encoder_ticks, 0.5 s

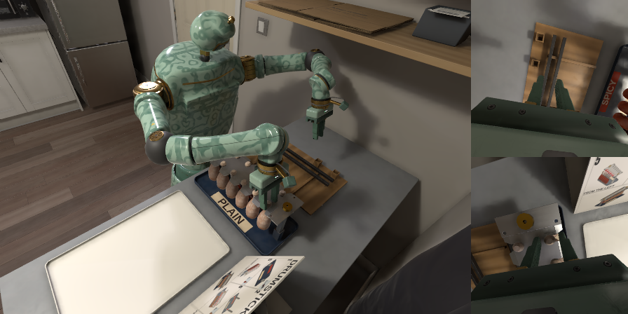R joints 105 26 -78 74 -142 119 8, 639 -165 185, 21 -3 -98, -3 -100 2, 36. L joints 119 49 -95 106 -122 103 24, 545 229 191, 26 -1 -97, -2 -100 0, 24. Torso joints 243. Base. Camera 865 -545 754, -52 52 -68, 66 75 6
3243,2339,1161,2891,437,3403,2137,36,3403,2603,964,3259,660,3225,2323,24,243,0,0,2048

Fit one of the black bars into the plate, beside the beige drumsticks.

3296,2451,1153,3024,479,3484,2122,36,3297,2541,953,3248,600,3142,2422,24,243,0,0,2048
